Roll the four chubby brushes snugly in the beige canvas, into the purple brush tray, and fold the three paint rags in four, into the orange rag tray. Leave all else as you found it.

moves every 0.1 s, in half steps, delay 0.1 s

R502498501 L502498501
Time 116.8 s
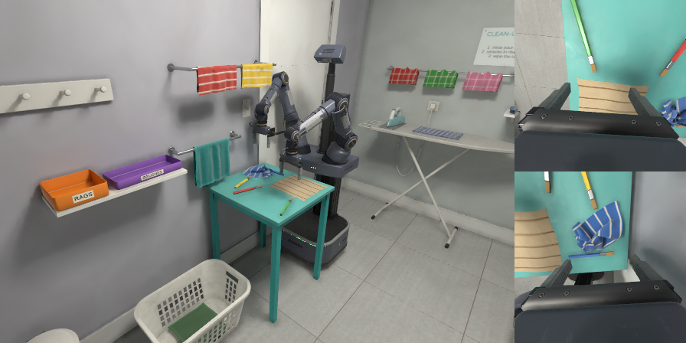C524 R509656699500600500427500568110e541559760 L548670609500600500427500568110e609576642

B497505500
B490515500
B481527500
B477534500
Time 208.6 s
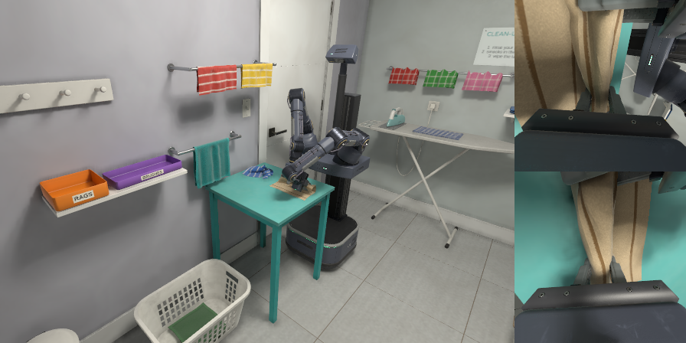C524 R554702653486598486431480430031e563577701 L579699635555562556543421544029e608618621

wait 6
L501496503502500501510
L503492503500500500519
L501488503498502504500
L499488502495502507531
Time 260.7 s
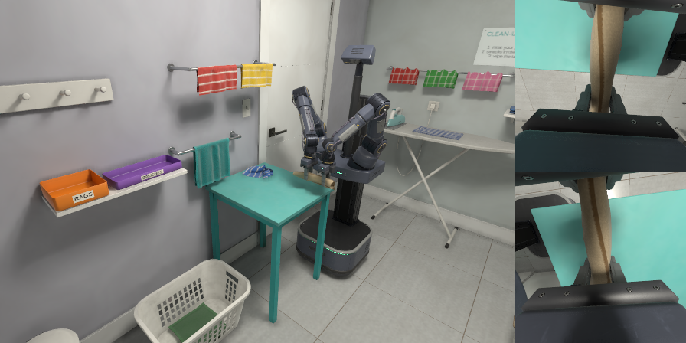C524 R578687640500600500430500428031e568574696 L600687619500600500570500572030e655573619

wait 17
B500498500
B500497500
B500501500
hold
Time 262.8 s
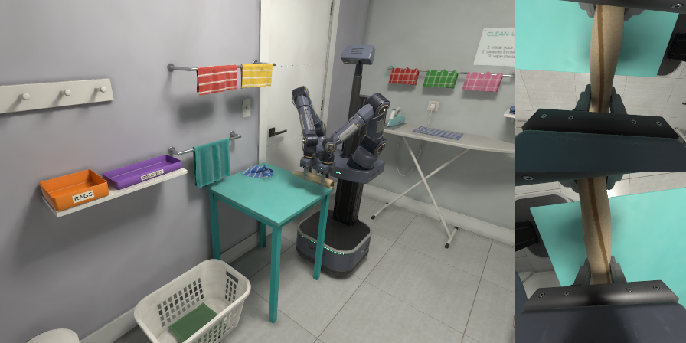C524 R578687640500600500430500428031e568574696 L599687620500600500570500572030e655573620

B500500500
hold
hold
hold
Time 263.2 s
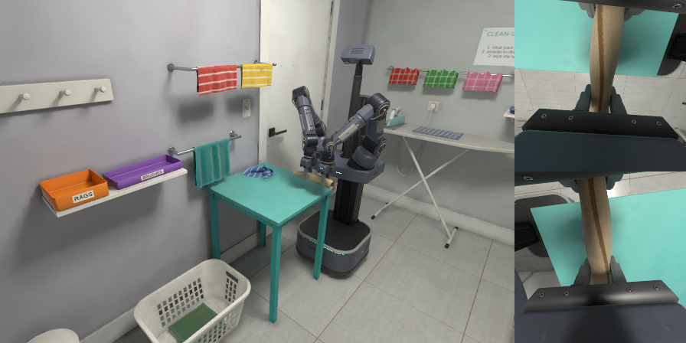C524 R578687640500600500430500428030e568574696 L599687619500600500570500572030e655573620

hold
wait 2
B499501500
B497502500
B495502500
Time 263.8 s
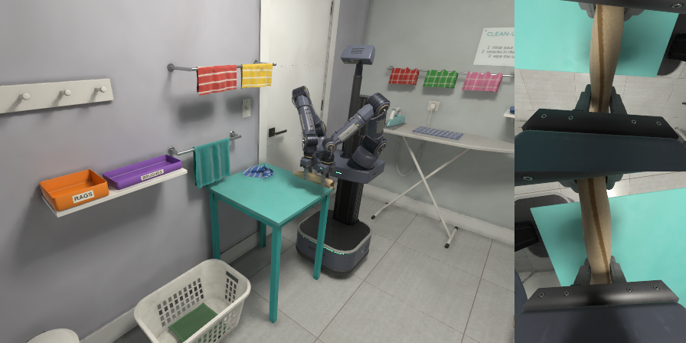C524 R578687640500600500430501428030e569574696 L599687619500600500570500572030e655573620

B494503500
B493504500
B493505500
B492505500
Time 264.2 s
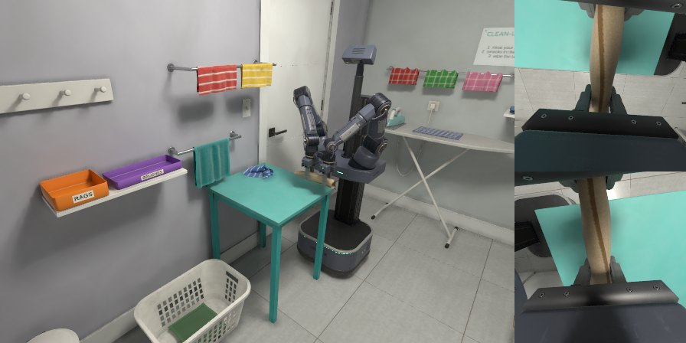C524 R581687641500600500430500428030e571574697 L602687620500600500570500572030e658573621

B491506500
B491506500
B492505500
B492505500
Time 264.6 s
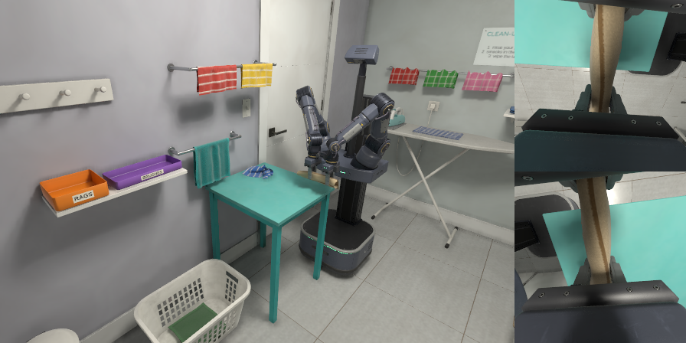C524 R586687642500600500430500428030e576574698 L607687621500600500570500572030e663573622

B492505500
B492505500
B493504500
B495503500
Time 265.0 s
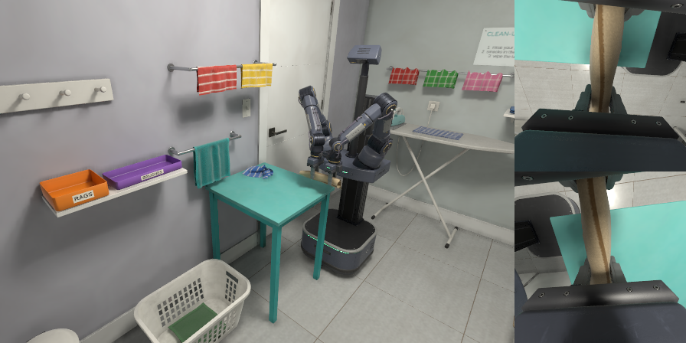C524 R589687643500600500430500428030e579574699 L610687622500600500570500572030e666573623

B496502500
B498502500
hold
B499501500
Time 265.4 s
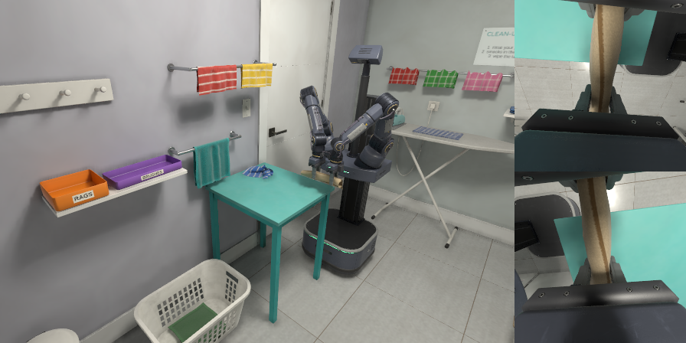C524 R591687644500600500430500428030e581574699 L612687623500600500570500572030e668573623

B496502500
B494503500
B493504500
B493505500
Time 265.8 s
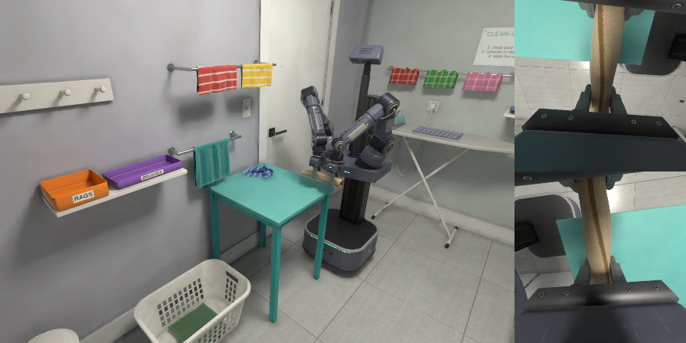C524 R592687644500600500430500428030e582574700 L613687623500600500570500572030e669573624

B494504500
hold
B499501500
B500503500
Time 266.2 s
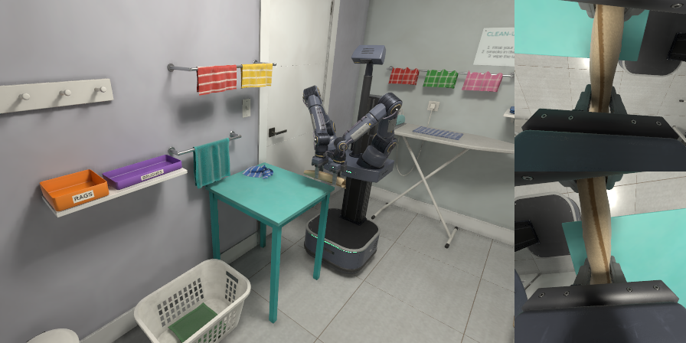C524 R595687645500600500430500428030e585574701 L616687624500600500570500572030e672573624

B500504500
hold
hold
B500501500
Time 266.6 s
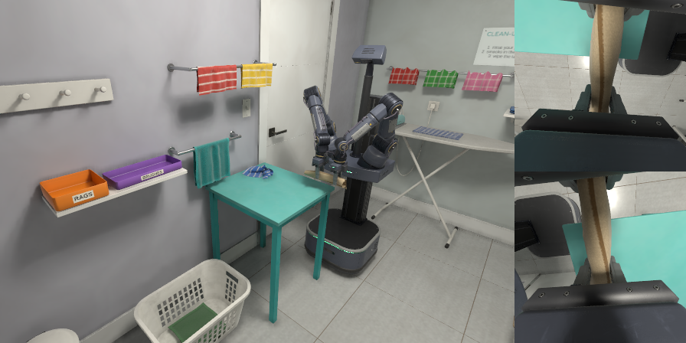C524 R596687644500600500430500428030e586574700 L617687623500600500570500572030e673573624

hold
B500502500
B500503500
B500504500
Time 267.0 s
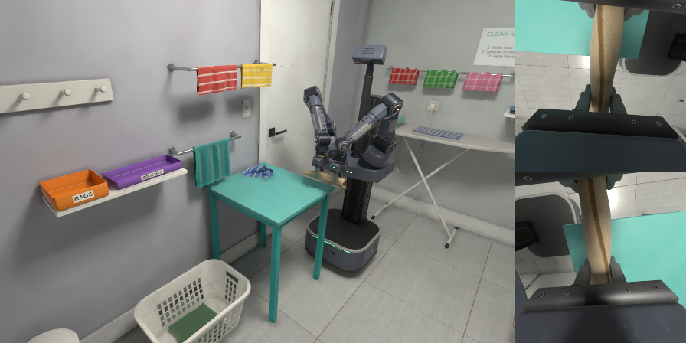C524 R596687644500600500430500428030e586574700 L617687623500600500570500572030e673573623

B500504500
B500505500
B500505500
B500506500
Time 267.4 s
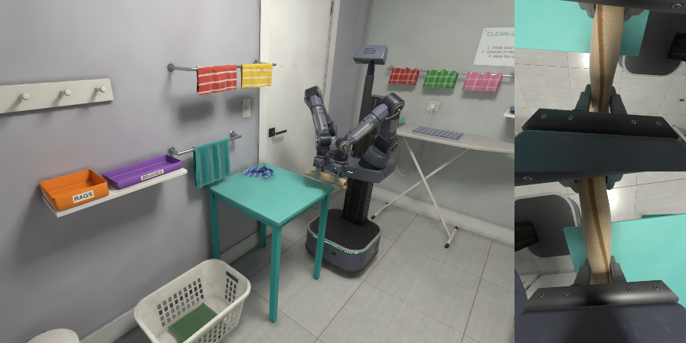C524 R598687642500600500430500428030e588574698 L619687621500600500570500572030e675573622

B500506500
B500507500
B500508500
B500508500
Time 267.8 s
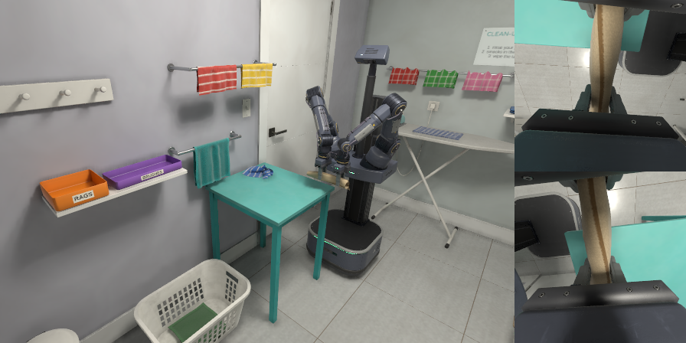C524 R600687640500600500430500428030e590574696 L621687620500600500570500572030e677573620

B500508500
B500509500
B500509500
B500510500
